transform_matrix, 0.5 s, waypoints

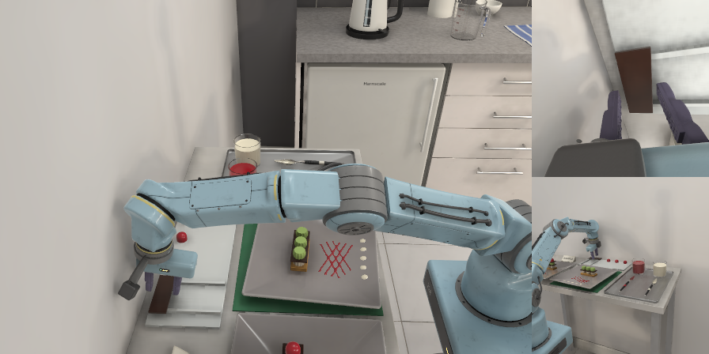R 770 114 40, 18 -1 -98, -98 -1 -18, 40. Camera 507 718 728, 6 -81 -58, -100 -6 -2
matrix: 0.007 -0.983 0.183 0.770 -1.000 -0.008 -0.006 0.114 0.007 -0.183 -0.983 0.040; gripper: 0.040

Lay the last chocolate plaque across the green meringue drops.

matrix: 0.006 -0.983 0.184 0.770 -1.000 -0.008 -0.006 0.114 0.008 -0.184 -0.983 0.025
